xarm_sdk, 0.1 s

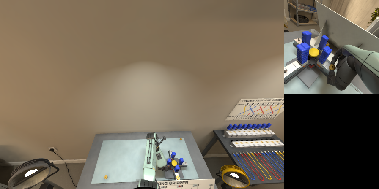R 461 -138 110, 5 -16 -98, -94 -34 0, 8, tips 19 37 130, 27 73 130, 8 54 89, -13 49 80. Base. Camera 117 7 1071, 80 5 -60, 7 -100 0
arm.set_servo_cartesian([460.7, -138.5, 110.1, 179.7, -10.0, -70.1])
arm.set_gripper_position(58)
arm.move_thumb(18.5, 36.5, 129.7)
arm.move_index(26.5, 73.2, 130.3)
arm.move_middle(8.2, 53.8, 89.0)
arm.move_ring(-13.4, 48.8, 79.6)
base.move(0.0, 0.0, 0.0)

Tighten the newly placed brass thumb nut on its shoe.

arm.set_servo_cartesian([460.7, -139.7, 110.4, 179.8, -9.9, -70.2])
arm.set_gripper_position(53)
arm.move_thumb(22.5, 35.5, 128.7)
arm.move_index(23.5, 74.2, 130.3)
arm.move_middle(8.2, 53.8, 89.2)
arm.move_ring(-13.4, 48.8, 78.8)
base.move(0.1, 0.0, 0.0)
